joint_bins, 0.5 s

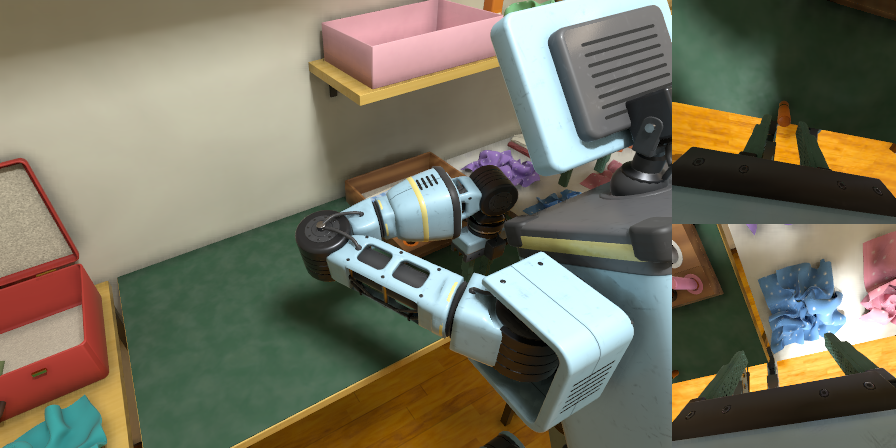R joints 148 63 -96 128 -72 96 -114, 396 -271 168, 1 0 -100, -1 -100 0, 107. L joints 122 33 -79 140 97 -97 107, 314 107 100, 1 -1 -100, 0 -100 1, 36. Torso joints 320. Base. Camera -148 611 762, 72 -31 -63, -44 -89 -7

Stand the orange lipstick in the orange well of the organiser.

128 128 128 128 128 128 128 249 115 129 115 130 106 133 128 83 128 128 128 128
